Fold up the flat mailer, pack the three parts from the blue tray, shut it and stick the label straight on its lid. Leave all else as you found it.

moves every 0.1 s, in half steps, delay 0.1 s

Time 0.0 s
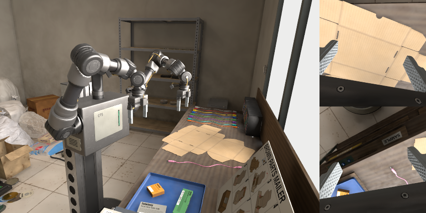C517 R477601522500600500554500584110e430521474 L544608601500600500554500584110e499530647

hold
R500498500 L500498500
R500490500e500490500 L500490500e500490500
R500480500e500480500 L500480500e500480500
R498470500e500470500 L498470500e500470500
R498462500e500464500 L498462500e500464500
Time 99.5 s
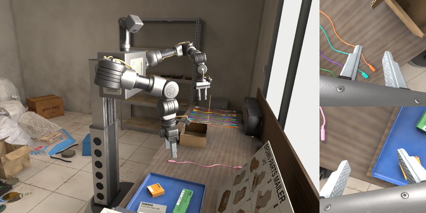C517 R517621470510599501530498405079e456531451 L584599633511599489404507473035e556511695

R464524426499482510500e487504498 L531476506509536504500
R468532438498488508500e489510497 L532476508509536504500
R471536447497490504500 L533476507510536506500
R473540455497492504500 L532478505508534507500
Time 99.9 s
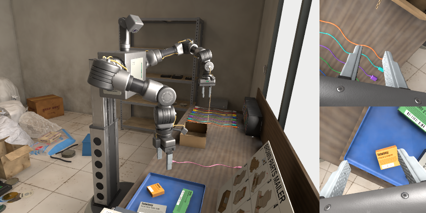C517 R510625454503600501543500410079e452532450 L590594634505600494400504499035e556507689

R473542460499494503500 L528480505507530505500
R479538466499496503500 L522484506506524503500
R481532474499496503500 L516488505505518502500
R491516487
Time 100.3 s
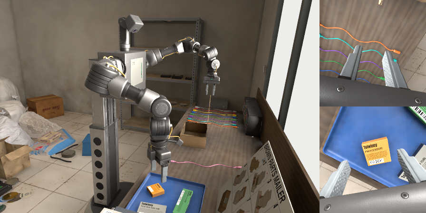C517 R504634445500600501547500412079e450535450 L596590635500600499402500521035e557504681

hold
R500498500
hold
hold
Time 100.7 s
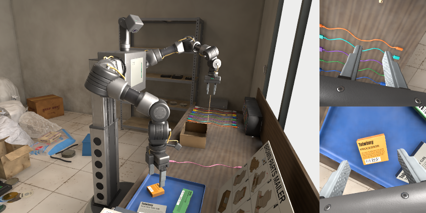C517 R503636443500600500548500412079e450536450 L597589635499600500403499525035e557503679

hold
hold
R497498499 L497500504
hold
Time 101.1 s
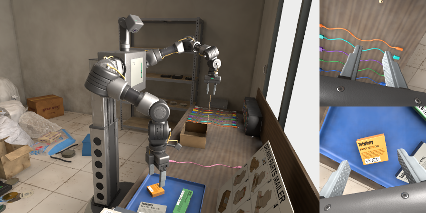C517 R503636443500600500548500412079e450536450 L597589635499600500403499525035e557503679

hold
hold
hold
R500524500
R499544498
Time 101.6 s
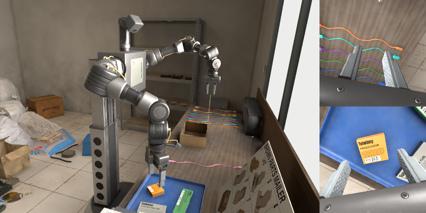C517 R503636443500600500548500412079e450536450 L597589636500600500403500524035e557503680

R499550498
R500544500
R500538500
R498532501
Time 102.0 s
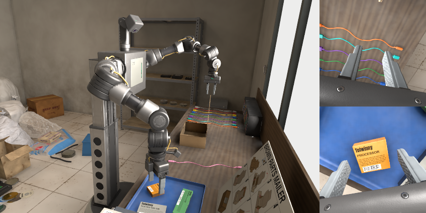C517 R503645443500600500548500412079e453540450 L597589636500600500403500524035e557503680

R498520501e500520500
Re497510499
R500500500
hold
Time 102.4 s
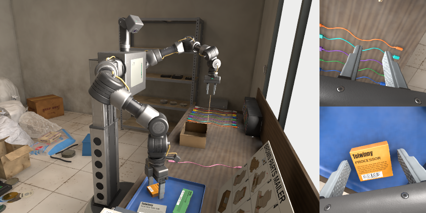C517 R502650443500600500548500412079e454544451 L597589636499600500403500524035e557503680

hold
R500500500500502500472
hold
hold
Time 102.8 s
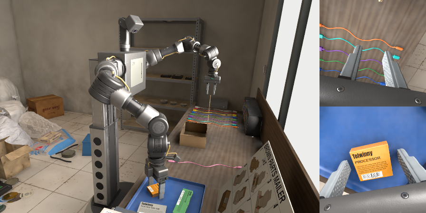C517 R503649443500600500547500412079e454543451 L597589636500600500403500524035e557503680

hold
hold
hold
R500488500
R500468500500500500496
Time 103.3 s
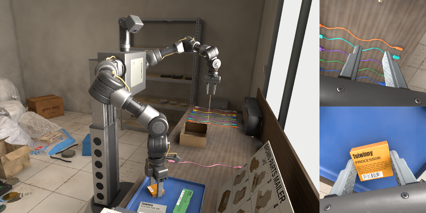C517 R503649443500600500547500412054e454543451 L597589636500600500403500524035e557503680

R504446507500498500500
R510432515500494500500
R521424530500490500500
R531418544500486500500
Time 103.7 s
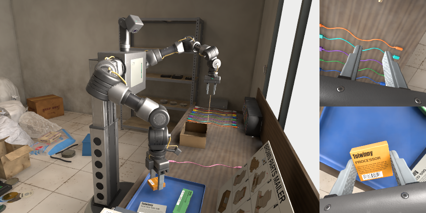C517 R504640444500600500549500413054e451539450 L597589636500600500403500524035e557503680

R540422560500482500500
R544438576499478503500
R547458588499474503500
R547478597501470502500e563480518
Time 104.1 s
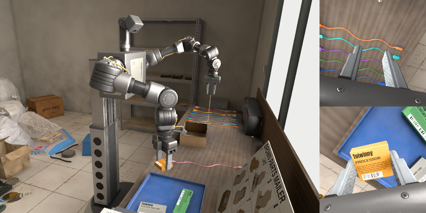C517 R511624456500600500559500420054e455533451 L597589636500600500403500524035e557503680

R547492602502470499500e571486525
R545500603502470499500e573486528
R544502601500470500500e577494533
R545500603500468500500e580498538
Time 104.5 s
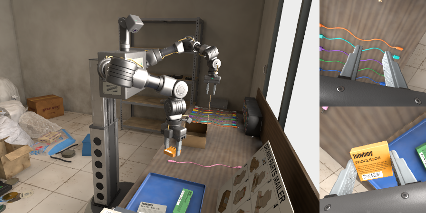C517 R521622476500600500575500434054e469530456 L597589636499600500403499524035e557503680

R546498605502470499500e582496546
R545500603502470499500e581492551
R545500603501470502500e581494556
R544500604500470500500
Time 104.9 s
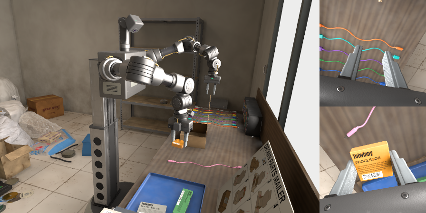C517 R531622498500600500588500452054e486528465 L597589636499600500403499524035e557503680

R545500603500470500500
R545500603502474499500
R545504603502480499500
R541506603
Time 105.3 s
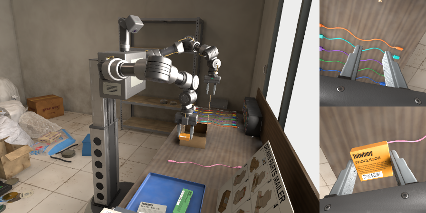C517 R540622519500600500596500472054e503529479 L597589636500600500403500524035e556503680

R541506603
R543506602
R543510602e553508592
R540512601e548508599
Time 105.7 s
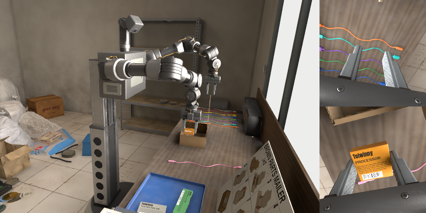C517 R549623540500600500597500476054e516531496 L597589636500600500403500524035e556503680

R537516592
R533522580
R528524567
R522524552
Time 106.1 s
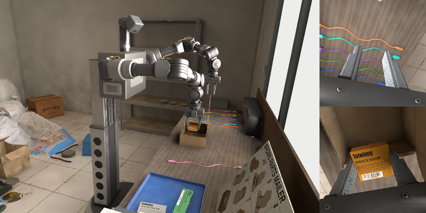C517 R558627560500600500597500476054e525534515 L597589636500600500403500524035e556503680

R514516533
R506508515
hold
hold
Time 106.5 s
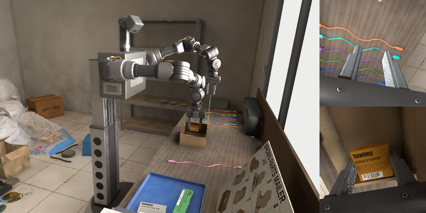C517 R561631568500600500597500476054e527537523 L597589636500600500403500524035e556503680

hold
R499524498
R500550500
R500568500
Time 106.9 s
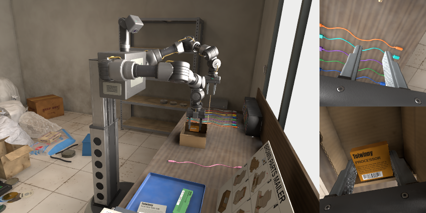C517 R561632567500600500597500476054e527538523 L597589636500600500403500524035e556503680

R500568500
R497562499
R497552499
R500540500
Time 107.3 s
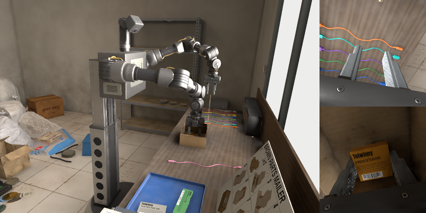C517 R561646567500600500597500476054e528548526 L597589636499600500403499524035e556503680

R500528500
R500514500
hold
hold
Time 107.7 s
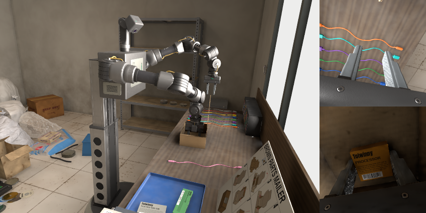C517 R561653567500600500597500476054e527552527 L597589636500600500403500524035e556503680

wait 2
R500498500500500500540
R500500500500500500540
R500500500500500500540
R500500500500500500540
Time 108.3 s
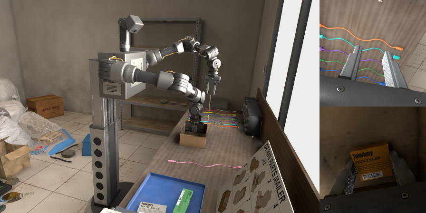C517 R561653567500600500597500476060e527552527 L597589636499600500403500524035e556503680

R500498500500500500540
R500500500500500500528
hold
hold
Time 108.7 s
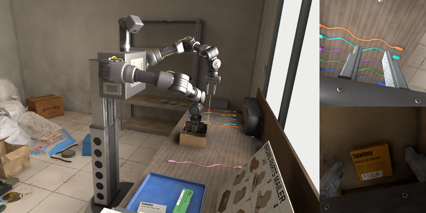C517 R561653567500600500597500476109e527552527 L597589636500600500403500524035e556503680

R500496500
R500480500
R500460500
R497436499
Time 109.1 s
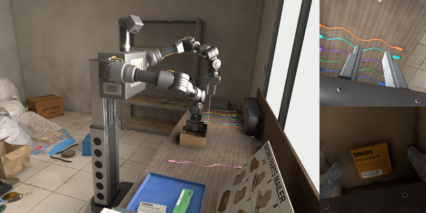C517 R561650568500600500597500476110e527551527 L597589636499600500403499524035e556503680

R499418498
R498410496
R493412488
R480430461
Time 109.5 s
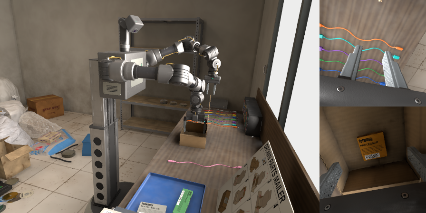C517 R561633567500600500597500476110e527540523 L597589636499600500403499524035e556503680

R466452430
R455472411e468460413
R452478401e461454412
R449482400e454466409
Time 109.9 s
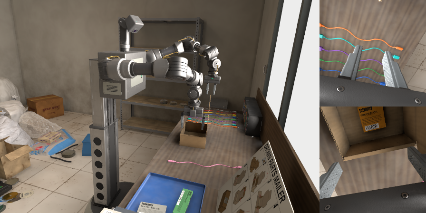C517 R553624552500600500597500476110e523531509 L597589636499600500403499524035e557503680

R450484402501502502500e448478410
R455488402499514503500
R458490400498530501500
R462494402500550500500
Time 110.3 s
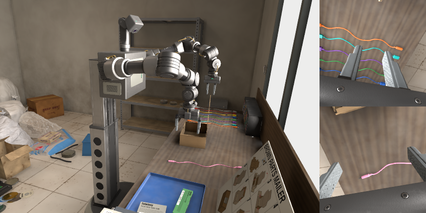C517 R543621532500600500595500469110e512525490 L597589636499600500403499524035e557503680

R464498401500566500500
R466498402500574500500
R466500402498576501500
R466500402498576501500
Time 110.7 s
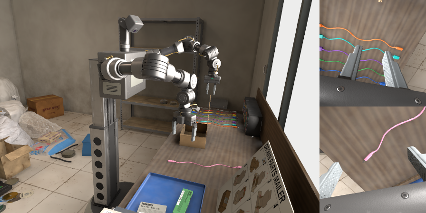C517 R536620511500600500570500429110e498526474 L597589636500600500403500524035e557503680

R467500404500574500500e431502449
R468498401500574500500
R466498402500574500500
R466500402498574501500
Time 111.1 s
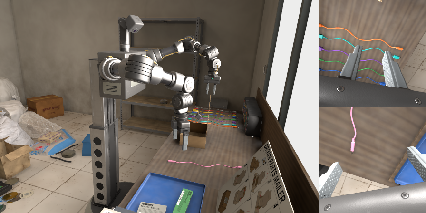C517 R529620491500600500523500403110e483527463 L597589636499600500403500524035e557503680

R467500404498574501500
R467500404500574500500
R466500402500574500500
R466500402498574501500
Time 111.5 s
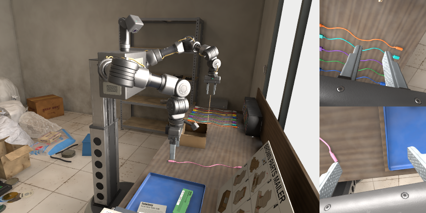C517 R522620470500600501470501405110e469530455 L597589636499600500403499524035e557503680

R466500402498574501500e458502487
R467500404498574501500
R469500403499574498500
R467500404497574499500
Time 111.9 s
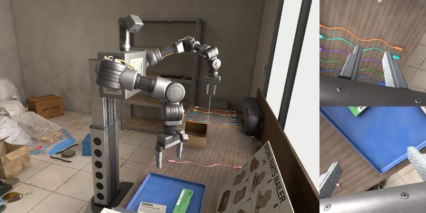C517 R515620450500600500425500434110e459531452 L597589636500600500403500524035e557503680

R467502404498574501500
R470510413500568500500
R472520424500560500500
R474528437498546501500
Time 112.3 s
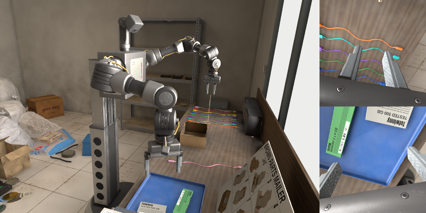C517 R508622431500600501402500480110e454534451 L597589636500600500403500524035e557503680

R476534445498536501500
R476540452497530499500
R476544456497526499500
R478542460500524500500
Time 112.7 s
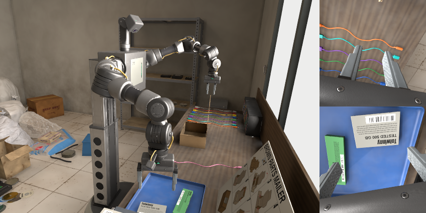C517 R503629419500600500400500507110e455538451 L597589636500600500403500524035e557503680

R483536468500520500500
R490520482
R497506495498504501500
R500498500
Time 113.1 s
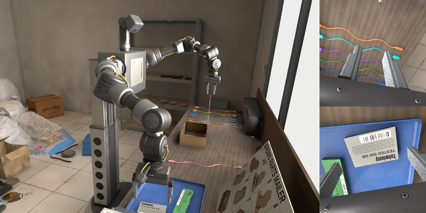C517 R500635414500600500402500518110e457543451 L597589636500600500403500524035e557503680

hold
hold
R501522502501500497500
R501546502
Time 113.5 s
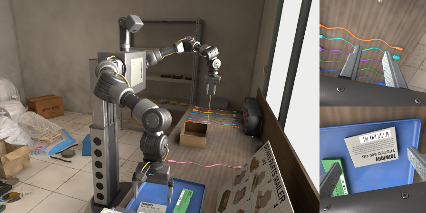C517 R500635414500600500402500519110e457543451 L597589636500600500403500524035e557503680

R501552502
R503544501
R500538500
R500532500
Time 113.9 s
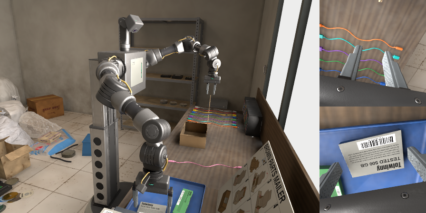C517 R500646414500600500402500519110e459548452 L597589636500600500403500524035e557503680

R500518500
R500508500
hold
hold
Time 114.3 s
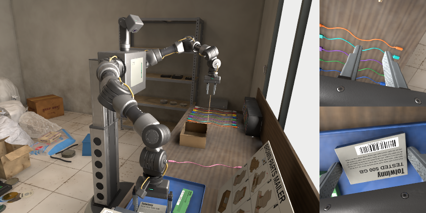C517 R500649414500600500402500519110e461551453 L597589636500600500403500524035e557503680

hold
R498498501500500500486
hold
hold
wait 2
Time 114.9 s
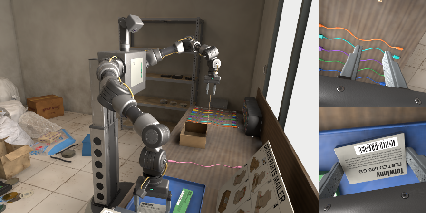C517 R500649414500600500402500519100e461551453 L597589636500600500403500524035e557503680

hold
R500488500500500500495
R500466500
R503446505500492500500
R510430518500480500500
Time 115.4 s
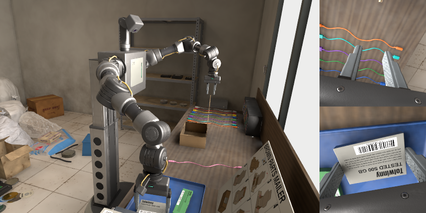C517 R500645414500600500402500518099e460549452 L597589636499600500403499524035e557503680

R518422533500464500500
R529414548500448500500
R534422561500436500500
R535438572500430500500e496456502
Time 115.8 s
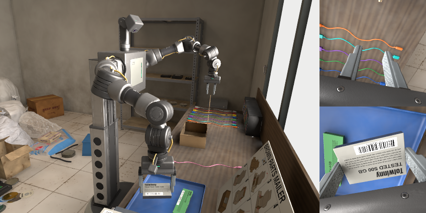C517 R504629421501600500401501489099e455540451 L597589636499600500403499524035e557503680

R535458584500426500500e501468502
R534476591501426502500e508480502
R534492595501424502500e515490503
R535496597502424499500e524490507
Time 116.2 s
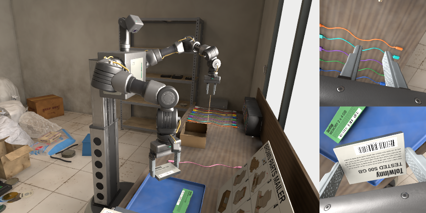C517 R512621439500600499420500440099e455533451 L597589636499600500403499524035e557503680

R535500600502424499500e530492509
R534498598500426500500e535490510
R534498598500426500500e544490514
R534498598500426500500e548490517
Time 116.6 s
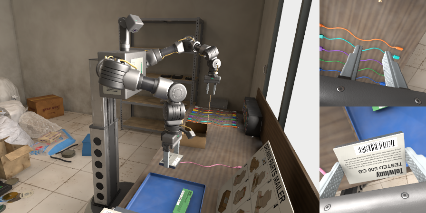C517 R519621459501600500464500407099e461531453 L597589636500600500403500524035e557503680

R534500598500424500500e556490522
R534498598500424500500e560488526
R534498598503424501500e562488530
R534498598503426501500
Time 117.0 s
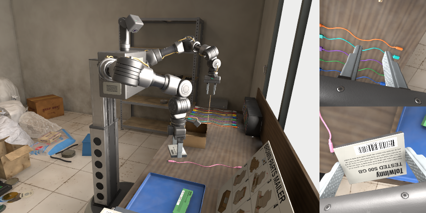C517 R526621479501600499519499402099e473529457 L597589636500600500403500524035e557503680

R534498598500426500500
R533498601499424498500
R534498598500424500500
R534498598500424500500
